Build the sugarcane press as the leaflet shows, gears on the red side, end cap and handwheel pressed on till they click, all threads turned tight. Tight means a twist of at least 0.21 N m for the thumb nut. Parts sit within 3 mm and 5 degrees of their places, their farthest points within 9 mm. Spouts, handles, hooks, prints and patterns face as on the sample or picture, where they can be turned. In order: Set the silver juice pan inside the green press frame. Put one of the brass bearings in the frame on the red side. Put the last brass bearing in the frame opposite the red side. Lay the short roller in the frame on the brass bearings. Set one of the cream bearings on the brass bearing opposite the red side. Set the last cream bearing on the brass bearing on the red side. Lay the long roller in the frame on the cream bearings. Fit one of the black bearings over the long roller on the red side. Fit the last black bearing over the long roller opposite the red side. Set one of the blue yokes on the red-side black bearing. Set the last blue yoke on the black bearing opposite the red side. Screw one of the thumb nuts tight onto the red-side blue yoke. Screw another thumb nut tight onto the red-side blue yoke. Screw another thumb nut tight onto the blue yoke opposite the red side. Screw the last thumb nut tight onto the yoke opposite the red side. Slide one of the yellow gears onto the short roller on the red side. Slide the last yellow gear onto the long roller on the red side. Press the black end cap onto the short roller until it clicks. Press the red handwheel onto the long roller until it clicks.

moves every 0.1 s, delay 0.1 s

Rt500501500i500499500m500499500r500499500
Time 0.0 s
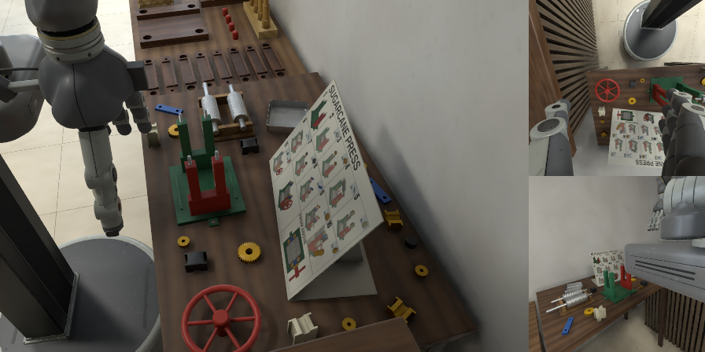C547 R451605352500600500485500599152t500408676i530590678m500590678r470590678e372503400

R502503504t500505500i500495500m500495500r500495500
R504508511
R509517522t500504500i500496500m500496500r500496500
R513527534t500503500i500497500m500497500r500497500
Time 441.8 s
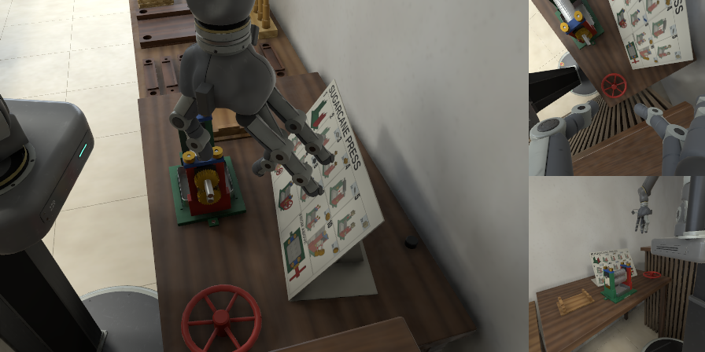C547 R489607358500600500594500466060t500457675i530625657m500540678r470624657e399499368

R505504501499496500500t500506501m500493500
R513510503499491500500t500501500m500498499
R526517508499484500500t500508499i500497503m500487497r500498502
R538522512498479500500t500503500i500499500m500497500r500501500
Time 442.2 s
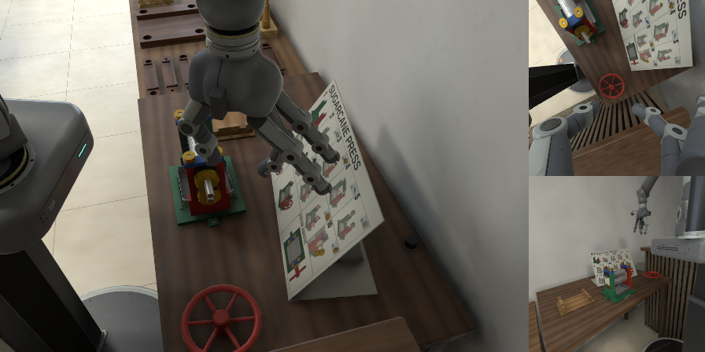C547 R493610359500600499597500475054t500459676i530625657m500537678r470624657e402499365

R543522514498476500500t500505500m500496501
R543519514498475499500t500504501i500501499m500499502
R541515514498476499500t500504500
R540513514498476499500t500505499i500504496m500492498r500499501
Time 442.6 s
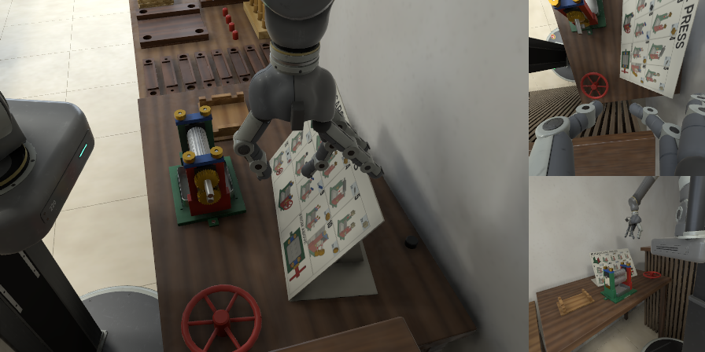C547 R511619365500600496599501512044t500465676i530621661m500531678r470625656e422504354

R540513514498475498500t500515496i500499500m500477492r500496504
R538513513498475498500t500502500i500504497m500501500r500499500
R537512513498476498500i500503497m500507502
R537512513498476497500i500503497r500502498
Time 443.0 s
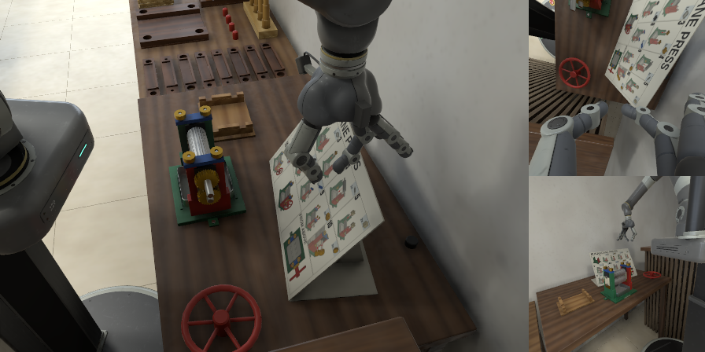C547 R529625371502600494588501547025t500472674i530620661m500521676r470622659e440512349

R536513512498475497500i500505496
R535513512498475497500i500505496
R535514512499476498500i500505496
R536515512499476498500i500504496
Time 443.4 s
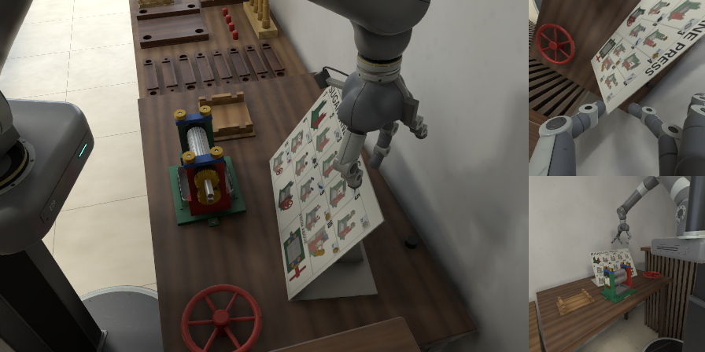C547 R545630376507599493565501576038t500469675i530622659m500530678r470625657e453522348

R536516512499475497500i500502498
R534516512499476497500
R533517512500476497500i500503497
R534520512500475497500
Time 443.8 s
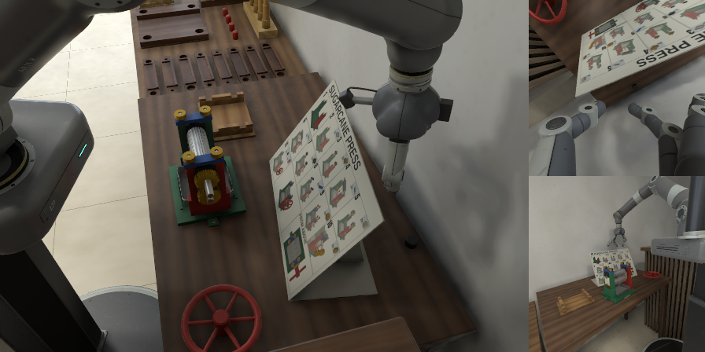C547 R560638381512599495533501594038t500469676i530622659m500530678r470625657e465533349

R534523511500475496500
R532527511500476496500
R528531511501476497500i500504496
R524536510501476497500
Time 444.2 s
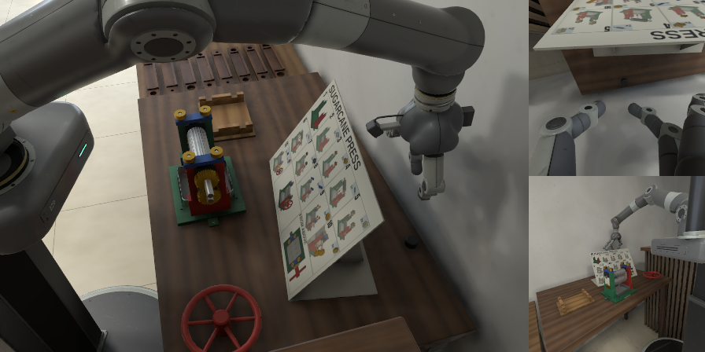C547 R575649387516599501495500600038t500469676i530622659m500530678r470625657e475548351

R519542508501476497500
R514546507501476497500
R510549505501479497500
R506551504501484498500e510538496
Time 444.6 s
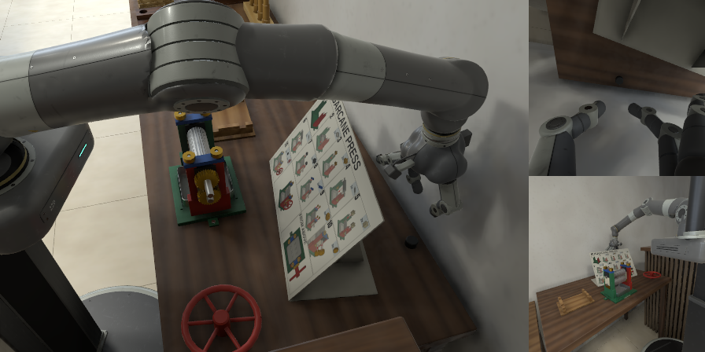C547 R582668390517598508460500592038t500469676i530622659m500530678r470625657e483564351

R503552504501491498500e508536497
R501552503e508534502
R502545503
R502535503
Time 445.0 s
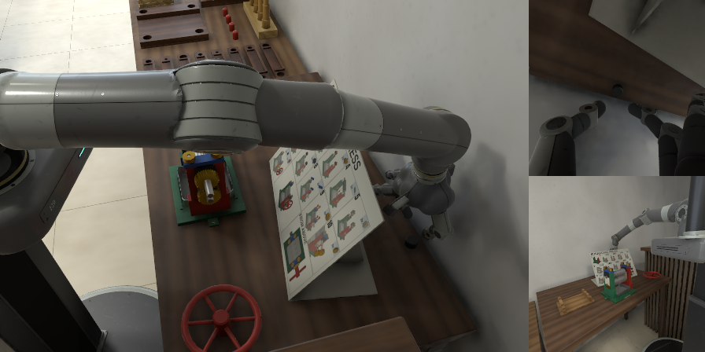C547 R584691392517598511449499586038t500469676i530622659m500530678r470625657e487581351

R502522502
R501513501
R501505500
R500503500
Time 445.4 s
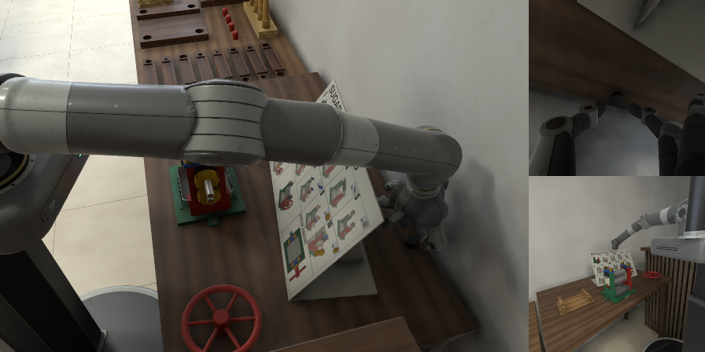C547 R585699393518598511450500586038t500469676i530622659m500530678r470625657e488589354

hold
R500500500
hold
hold
R501505502
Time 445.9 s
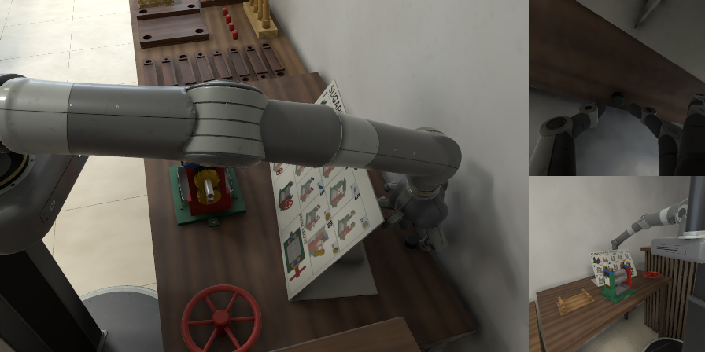C547 R585700393518598511450500586038t500469676i530622659m500530678r470625657e489590354

R502510504500500501500
R502513504
R502512502
R501509500
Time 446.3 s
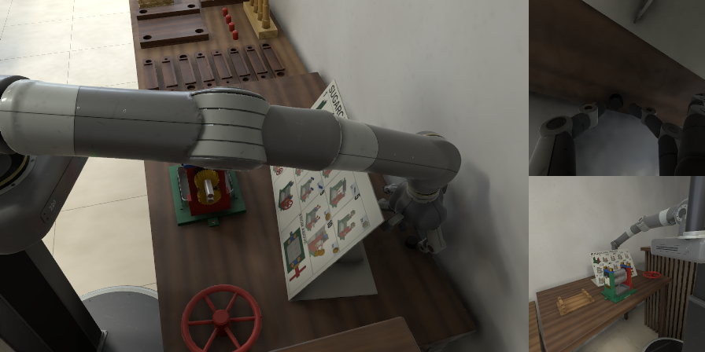C547 R585703394517598511450499586038t500469676i530622659m500530678r470625657e489594357

R501506500
R501504501
R501502501
hold
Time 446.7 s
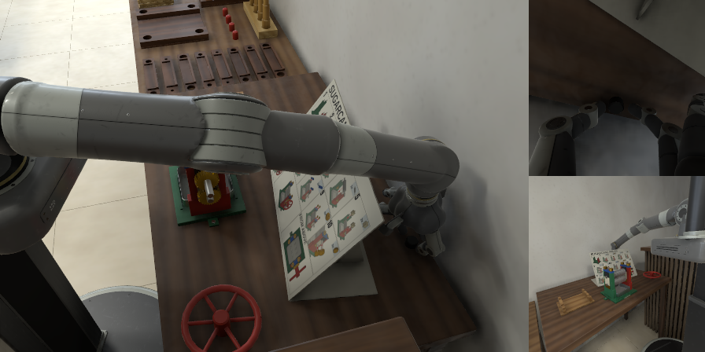C547 R586707394517598511450499586038t500469676i530622659m500530678r470625657e489597358

hold
Rt500503500i500503498m500496500
Rt500504500m500495500
hold
Rt500504500m500495500
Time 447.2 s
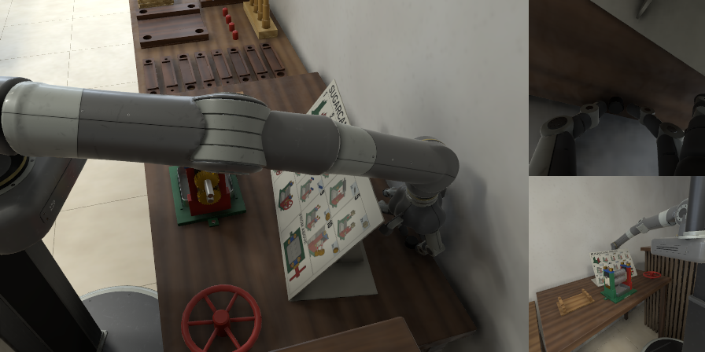C547 R586707394517598511450499586032t500471675i530624658m500526678r470625657e489598358

Rt500504500m500495500
Rt500504500
Rt500504500m500495500
Rt500504499i500499501m500492497r500499501
Rt500515494i500494505m500475489r500494505
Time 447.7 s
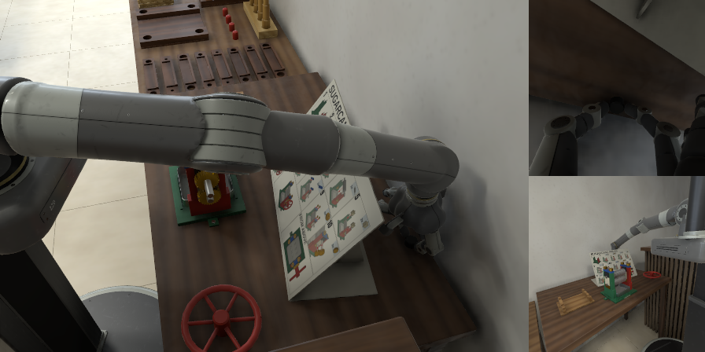C547 R586707394517598511450499586025t500474676i530625657m500523678r470625657e489597358

Rt500525489i500493506m500462480r500493506
Rt500527487i500492506m500460478r500492506
R500497499t500528488i500492506m500460479r500492506
R499493499i500492506r500492506
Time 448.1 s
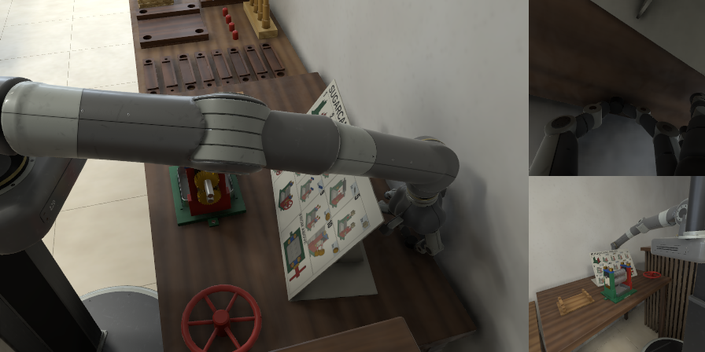C547 R586707394517598511450499586020t500476675i530618662m500519677r470618662e489597358

R497486499t500525489i500492505m500463480r500492505
R498478499i500492505r500492505
R497465497i500492505r500492505
R495459497i500492505r500492505
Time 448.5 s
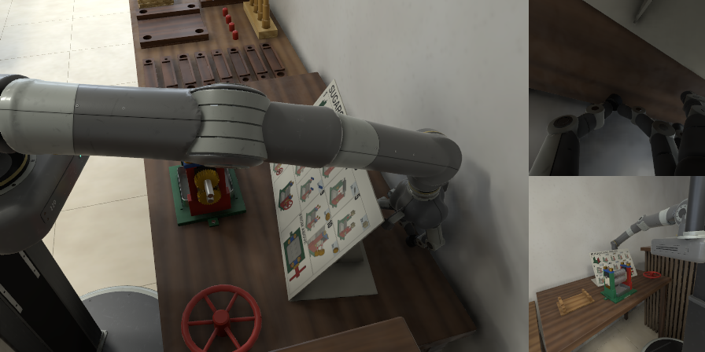C547 R586702394517598511450499586007t500481674i530609668m500511674r470609668e489591356

R495453497i500492505r500492505e494466487
R495448497i500492504r500493504
R493446496
R491447496500502502500
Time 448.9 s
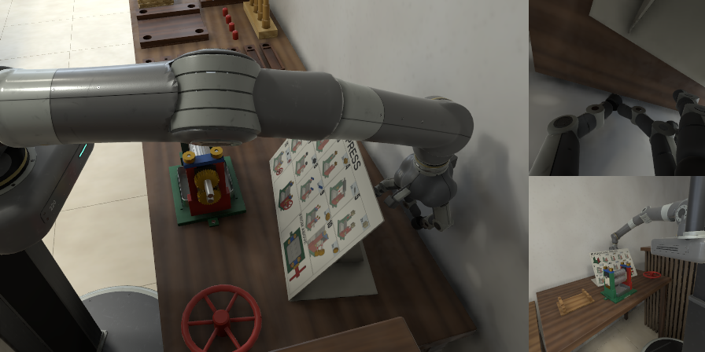C547 R584680393518598511450500586007t500481674i530599675m500511674r470599675e486576351

R488447498497507506500i500498501
R485446499495513511500
R477448502494517514500
R470451504495518515500
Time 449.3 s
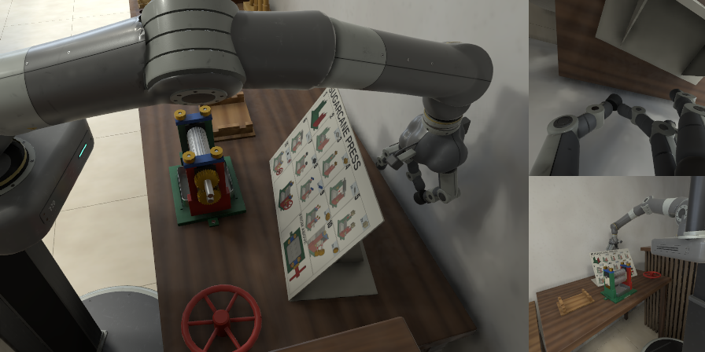C547 R578657391511599506459499591007t500481674i530595676m500511674r470597676e482561353

R464455506496518516500e496485517
R460460508496519518500
R457467508497520519500
R454471508499520518500
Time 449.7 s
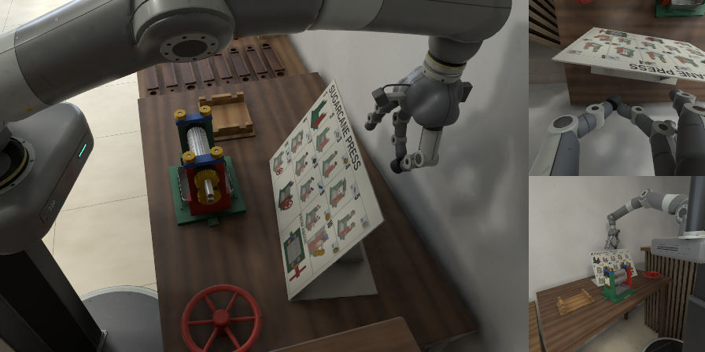C547 R562637393489599500486499599006t500481674i530595676m500510674r470597676e479552360

R451480505500520518500
R449489503501520519500
R448501501503520519500
R449511499504520519500
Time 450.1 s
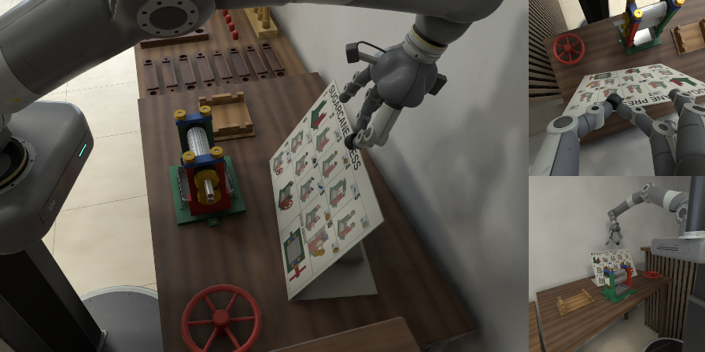C547 R541628396465593507516499599005t500481674i530595676m500509673r470597676e474544358

R452520495506520518500
R456526494507520517500e494503464
R461531493508519516500e496508463
R465532493508518514500e496511465
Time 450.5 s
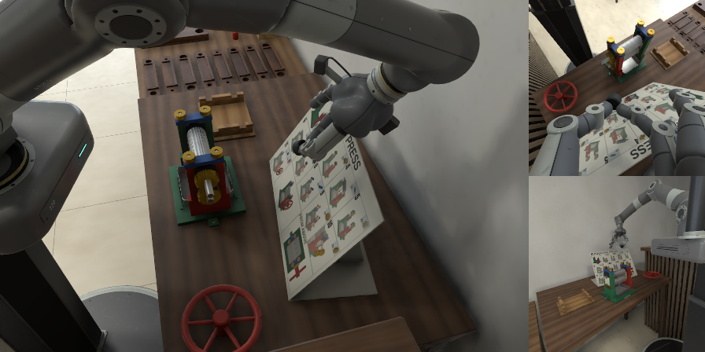C547 R520635395448581527545499590005t500481674i530595676m500509673r470597676e470542345

R468532493508517512500
R470532493509516511500
R472532493509515510500
R474533493509514509500
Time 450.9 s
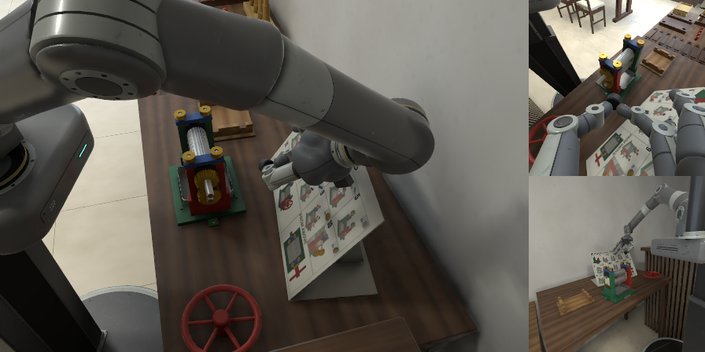C547 R507647393444568547564500577005t500481674i530595676m500509673r470597676e468547330

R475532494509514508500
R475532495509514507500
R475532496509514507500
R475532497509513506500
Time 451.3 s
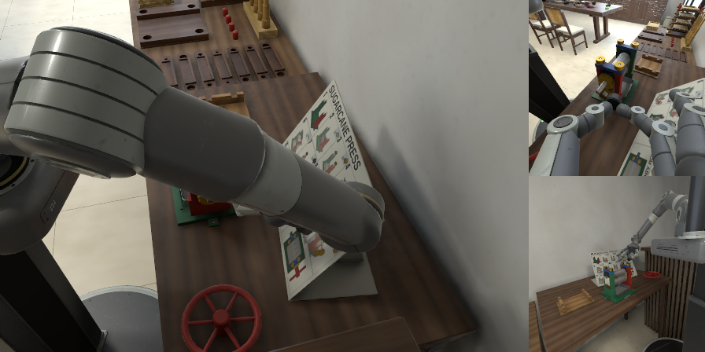C547 R494662391449551569580500560005t500481674i530595676m500509673r470597676e466556316

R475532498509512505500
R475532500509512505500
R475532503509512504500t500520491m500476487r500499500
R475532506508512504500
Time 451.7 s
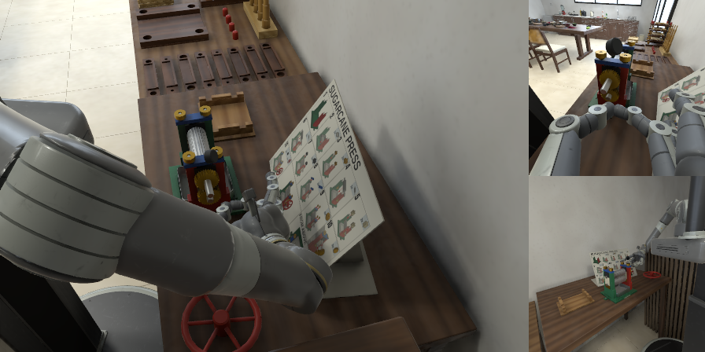C547 R483676391460536584590500543000t500486672i530595676m500503670r470597676e462572303

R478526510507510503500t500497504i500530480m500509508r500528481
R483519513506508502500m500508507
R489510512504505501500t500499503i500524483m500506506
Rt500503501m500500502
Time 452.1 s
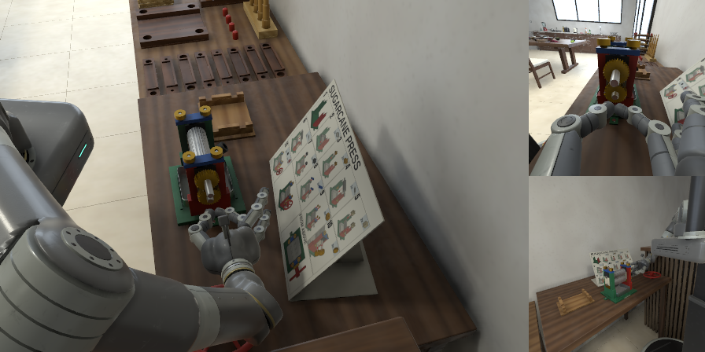C547 R474688395472523593596500529000t500484675i530616664m500507676r470617664e456588293

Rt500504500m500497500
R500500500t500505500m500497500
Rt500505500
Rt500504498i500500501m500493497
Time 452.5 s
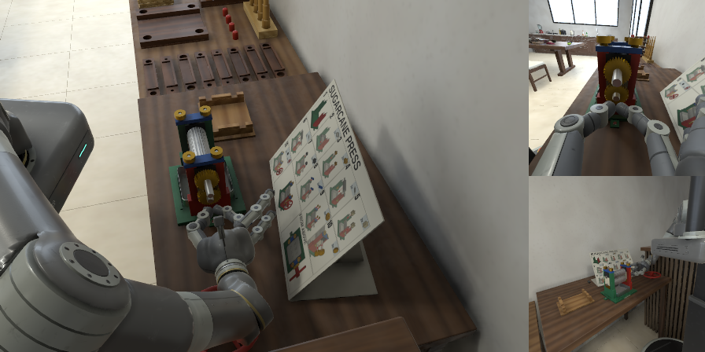C547 R473688397473522594596500527000t500487676i530624657m500508678r470624657e455590292

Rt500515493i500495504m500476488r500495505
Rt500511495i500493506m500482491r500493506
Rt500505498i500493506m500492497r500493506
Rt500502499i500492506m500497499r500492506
